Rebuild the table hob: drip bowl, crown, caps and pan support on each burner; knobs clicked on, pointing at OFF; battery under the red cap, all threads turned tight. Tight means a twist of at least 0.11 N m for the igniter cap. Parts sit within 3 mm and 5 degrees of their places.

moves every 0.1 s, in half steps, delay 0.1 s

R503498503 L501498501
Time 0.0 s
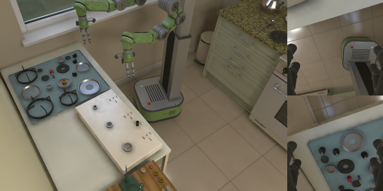C548 R398801665500600500529500404126t518426647i518574647m482574647r482426647e461753706 L480814591500600500471500596126t518574647i518426647m482426647r482574647e537772639

B501501503
B505504509
B510508519
B515512529
B520516539
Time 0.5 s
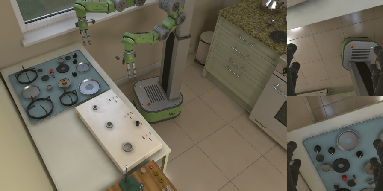C548 R398801657500600500533500406126t518426647i518574647m482574647r482426647e460753702 L482813586500600500467500594126t518574647i518426647m482426647r482574647e537772636

B524519547
B528523555
B531526563
B534529569
B536531573
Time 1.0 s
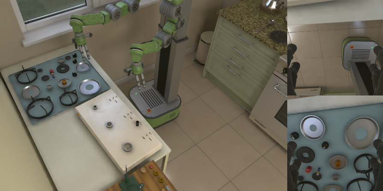C548 R400801611500600500551500414126t518426647i518574647m482574647r482426647e453753670 L497813558500600500449500586126t518574647i518426647m482426647r482574647e540772620

B538533577
L503500501 B540535581
B540536583
B540536583
B540535582
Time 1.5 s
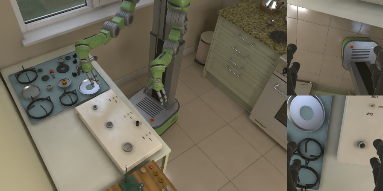C548 R420801546500600500574500433126t518426647i518574647m482574647r482426647e453753619 L528814523500600500426500567126t518574647i518426647m482426647r482574647e551772596

B540534580
B538533577
B536531573
B533528568
B530525561
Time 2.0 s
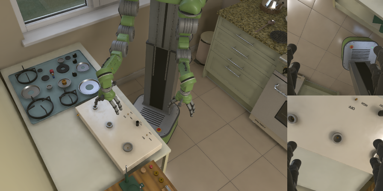C548 R458801491500600500590500456126t518426647i518574647m482574647r482426647e469753570 L568814500500600500410500544126t518574647i518426647m482426647r482574647e569772576

B527523554
B523519546
B519515537
B514511528
R495498505 B509507518
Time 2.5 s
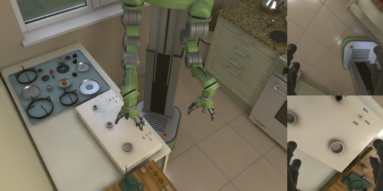C548 R488801463500600500596500473126t518426647i518574647m482574647r482426647e487753541 L595814492500600500404500527126t518574647i518426647m482426647r482574647e584772567

B504503508
hold
hold
hold
hold
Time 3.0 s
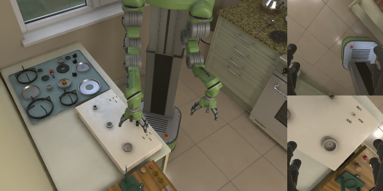C548 R491801461500600500597500475126t518426647i518574647m482574647r482426647e490753537 L598813492500600500403500525126t518574647i518426647m482426647r482574647e586772566

hold
R474506530500504500500t500504500i500496500m500496500r500504500 L508500499500498500500
R448512564500510500500t500505500i500495500m500495500r500505500 L518498501500496500500
R432516585500512500500 L522498502500494500500e506508491
R427516590500514500500i500499500m500499500r500501500 L524496502498492500500e506512487
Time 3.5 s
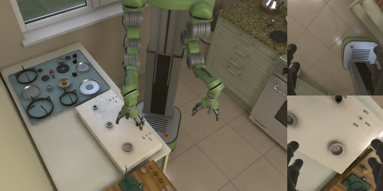C548 R485803468500600500596500471123t518430647i518569647m482569647r482431647e488757542 L601814491500600500403500523126t518574647i518426647m482426647r482574647e587772565

R425518590500514500500t500509502i500485503m500485503r500515503 L528498501498492500500e508510487
R425518588502514500500t500501500i500498500m500498500r500502500 L535500500500490500500
R427520588502516500500t500505502i500491502m500491502r500509502 L536502501500490500500
R427520588502516500500t500515502i500477502m500477502r500523502 L538502505500490498500
R427520588502516500500t500498499i500505498m500505498r500495498 L537500511500488498500
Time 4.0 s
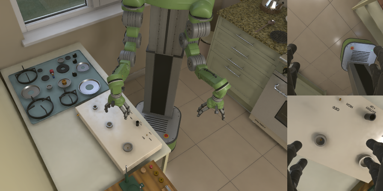C548 R466808491500600499591499458108t518436648i518560649m482560649r482440649e481767563 L609814491499600500401499515126t518574647i518426647m482426647r482574647e589773562

R425518588502518500500 L536500515500488500500
R425518590502518500500 L536500517498488500500
R427518590502518500500 L536500517498488498500
R427520588502518500500 L534500516500486498500
R427520588502518500500 L534500516500486500500
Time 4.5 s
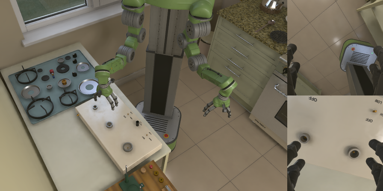C548 R446813514500600499583499445117t518433647i518566647m482566647r482434647e478773580 L619814494500600500400500503126t518574647i518426647m482426647r482574647e591774563

R427518588502518500500 L533500518500488500500
R427518588502518500500e499504538 L533500518500488500500
R427520590502518500500e500504535 L533500520500486500500
R428520593502518502500e501508531 L533500520500486498500
R436520594502518502500e503510529 L531500522500488498500
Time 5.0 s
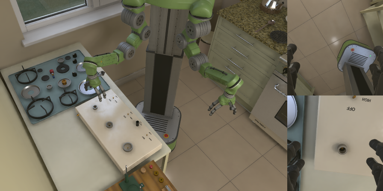C548 R427818537501600499573499432118t518433647i518567646m482567646r482433646e477775591 L628815499499600500400499491126t518574647i518426647m482426647r482574647e593773564

R442518597502518500500e503506527 L531500522500488500500
R447518600502518500500e506506525 L532500524500486500500
R452520605502518502500e508508524 L532500524500486498500
R460520607502518502500 L530500524500488498500
R464518607502518500500 L530500524500488500500
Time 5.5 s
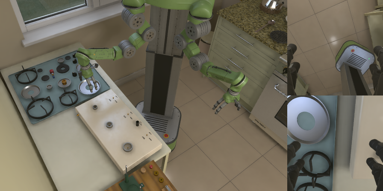C548 R413823563500600499561499421118t518433647i518567646m482567646r482433646e478777599 L636815505500600500402500479126t518574647i518426647m482426647r482574647e594774565

R464518609502518500500 L530500526500488500500
R466520610502518500500 L530500528500488500500
R466518610502518500500 L528502527500488500500
R466518610502516500500e493502507 L525502529500486498500e503508507
R464518609502516502500 L525500531500488498500e503508507
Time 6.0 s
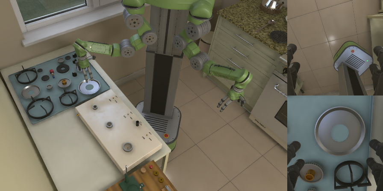C548 R403828592501600499547499412118t518433647i518567646m482567646r482433646e478779603 L644816511500600500405500468126t518574647i518426647m482426647r482574647e595774567

R466518608502516502500e486502508 L523500531500490500500e503506509
R466518608502516500500 L521500532500490500500
R464518609502516500500 L519500532500490500500
R464518609502514500500 L515500529500490500500
R466518608502514500500 L511500526500492500500
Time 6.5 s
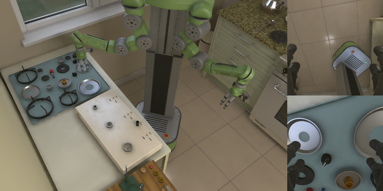C548 R394833620500600499534499406118t518433647i518567646m482567646r482433646e471779607 L650816519500600500409500459126t518574647i518426647m482426647r482574647e595775569

R468516596502512500500 L510500524500494498500
R474512579502510502500 L509500520500496498500
R485506546 L506502511
R495502517 L504502503502498500500
hold
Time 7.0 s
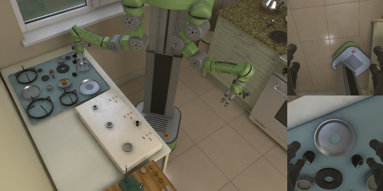C548 R388837640500600499527499404118t518433647i518567646m482567646r482433646e461779614 L651816524500600499411500455126t518574647i518426647m482426647r482574647e595775571

R502498498
L502500500
hold
hold
L502498502
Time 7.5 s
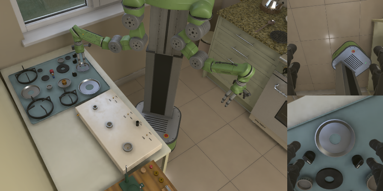C548 R388837640500600500527500404118t518433647i518567646m482567646r482433646e461779614 L652816524500600500411500454126t518574647i518426647m482426647r482574647e595775571

hold
hold
hold
R500504500 L500506500
R500516500e498514500 L500516500e500520500
R500526500e498528500 L502528500e500532500
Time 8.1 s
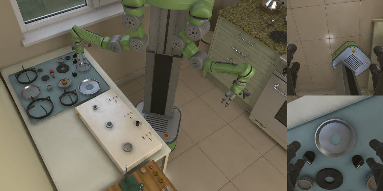C548 R388837639500600500527500404118t518433647i518567646m482567646r482433646e461780614 L652817524500600500411500454126t518574647i518426647m482426647r482574647e595775571

R502528500e500530500 L502530500e500530500
R500516500e500516500 L500516500e500516500
Re498504500
hold
hold
R502520502
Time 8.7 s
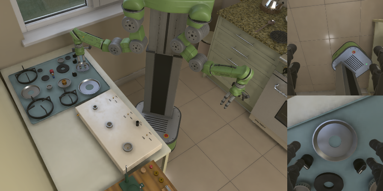C548 R388842639500600500527500404118t518433647i518567646m482567646r482433646e461784614 L652821524500600500411500454126t518574647i518426647m482426647r482574647e595781571

R502542502
R502552500
R500548500
R500540500
R500528500500500500500
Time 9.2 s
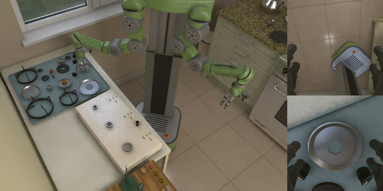C548 R388852640500600500527500404118t518433647i518567646m482567646r482433646e461788614 L652821524500600500411500454126t518574647i518426647m482426647r482574647e595781571

R502514500 L502502500
R502504500
L502500500
hold
hold
hold
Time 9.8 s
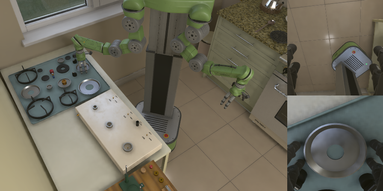C548 R388856640500600500527500404118t518433647i518567646m482567646r482433646e461789614 L652821524500600500411500454126t518574647i518426647m482426647r482574647e595781571

Rt500507500i500494500m500494500r500506500
Rt500513500i500488500m500488500r500512500
Rt500512500i500488500m500488500r500512500
Rt500507500i500495500m500495500r500505500
Rt500496501i500496501m500496501r500504501
Rt500502502i500486502m500486502r500513502
Rt500510502i500477501m500476501r500522501
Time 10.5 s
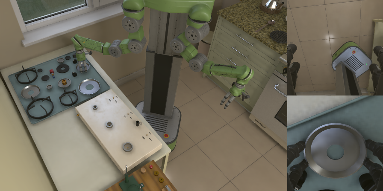C548 R388856640500600500527500404100t518442647i518558646m482558646r482443646e461789614 L652821524500600500411500454126t518574647i518426647m482426647r482574647e595781571

Rt500514501i500475500m500475500r500527500
Ri500477500
Rm500478500r500527500
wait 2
R502478500
R503456496
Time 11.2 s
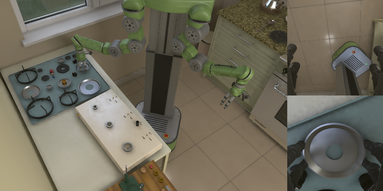C548 R388856640500600500527500404096t519442648i518554647m482555647r482443647e461789614 L652821524500600500411500454126t518574647i518426647m482426647r482574647e595781571

R508440479
R514436456
R525450427
R534472404
R535484395
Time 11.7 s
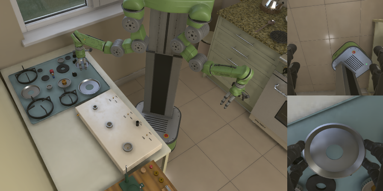C548 R391842631500600500527501404096t519442648i518554647m482555647r482443647e465786611 L652821524500600500411500454126t518574647i518426647m482426647r482574647e595781571

R536484393
R536486393
R538486393
R536486393
R535484395
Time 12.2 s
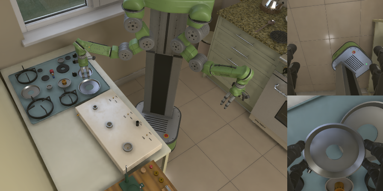C548 R401838603500600501527501404096t519442648i518554647m482555647r482443647e477787604 L652821524500600500411500454126t518574647i518426647m482426647r482574647e595781571

R538486393
R538486393
R536486393
R536484393e495494485
R536486393e491492480
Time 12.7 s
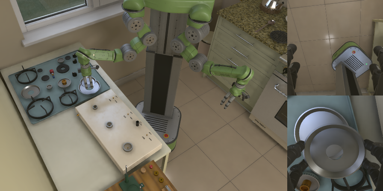C548 R410834574500600501527501404096t519442648i518554647m482555647r482443647e480788601 L652821524500600500411500454126t518574647i518426647m482426647r482574647e595781571

R538486393
R535486395500500500500
R536490393
R536494393
R535498395
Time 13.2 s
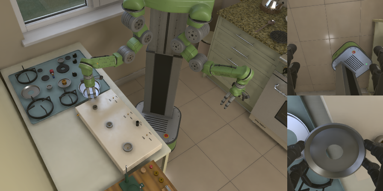C548 R420831546499600502527502404096t519442648i518554647m482555647r482443647e476786594 L652821524500600500411500454126t518574647i518426647m482426647r482574647e595780571

R533506406
R526512423
R516508456
hold
hold
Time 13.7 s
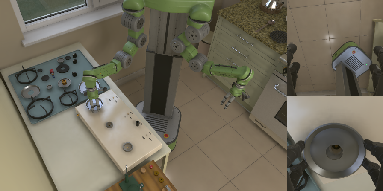C548 R427832524500600502527502404096t519442648i518554647m482555647r482443647e472787583 L652822524500600500411500454126t518574647i518426647m482426647r482574647e595780571

hold
hold
hold
R498500502
hold
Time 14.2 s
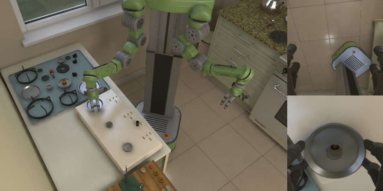C548 R427832524500600501527501404096t519442648i518554647m482555647r482443647e473787583 L652821524500600500411500454126t518574647i518426647m482426647r482574647e595780571

hold
R499498504
hold
hold
R500508500500500498500
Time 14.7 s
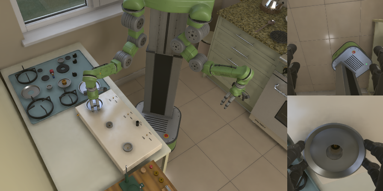C548 R427832524500600501527501404096t519442648i518554647m482555647r482443647e473787583 L652821524500600500411500454126t518574647i518426647m482426647r482574647e595780571

R500518500501500496500
R500520500
R500516500
R500514502500500500500
R500516502
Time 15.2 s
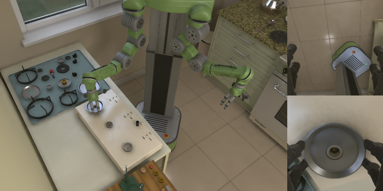C548 R427837524502600502527501404096t519442648i518554647m482555647r482443647e472789583 L652821524500600500411500454126t518574647i518426647m482426647r482574647e595780571

R502516502
R502512502
R500506502
R500502502
hold
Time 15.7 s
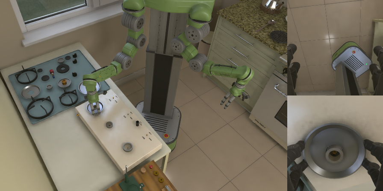C548 R427840524501600501527501404096t519442648i518554647m482554647r482443647e472790583 L652821524500600500411500454126t518574647i518426647m482426647r482574647e595780571

hold
Rt500506501i500489501m500489501r500514501
Rt500501500i500500501m500500501r500500501
Rt500499500i500501500m500501500r500499500
Rt500499500i500501500m500501500r500499500
Rt500498500i500501500m500502500r500499500
Rt500498500i500502500m500502500r500498500
Rt500492500i500510500m500511500r500492500
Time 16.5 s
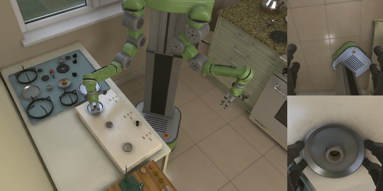C548 R427840524501600501527501404102t519439648i518557647m482557647r482440647e472790583 L652821524500600500411500454126t518574647i518426647m482426647r482574647e595780571

Rt500493499m500513499r500492500
Rt500496499m500513499r500496500
hold
Rt499501500i500502499m500500501
Rm500496501
R500492502
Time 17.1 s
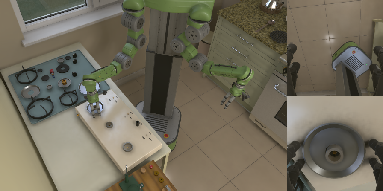C548 R427840524502600502527501404118t519432647i518566647m482572646r482433647e472790583 L652821524500600500411500454126t518574647i518426647m482426647r482574647e595780571

R500480502m500496500
R500466502m500498500
R500460502
R500466502i500499500
hold
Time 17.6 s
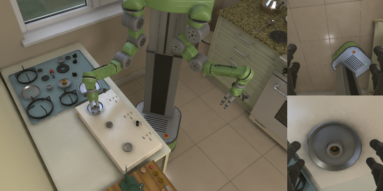C548 R427834524501600502527501404118t518433647i518568646m482566647r482433647e472788583 L652821524500600500411500454126t518574647i518426647m482426647r482574647e595780571

R500496502
hold
hold
Rt500498499i500503499m500503499r500498499
Rt500489495i500512496m500512496r500489496
Rt500477489i500524490m500524490r500476490
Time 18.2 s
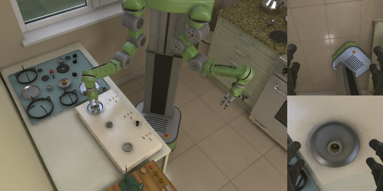C548 R427832524502600502527501404118t518433647i518567646m482567647r482433647e472787582 L652821524500600500411500454126t518574647i518426647m482426647r482574647e595780571

Rt500473485i500530485m500530485r500470485
Rt500479486i500524485m500524485r500475485
Rt500488490i500514490m500514490r500486490
hold
Ri500503498
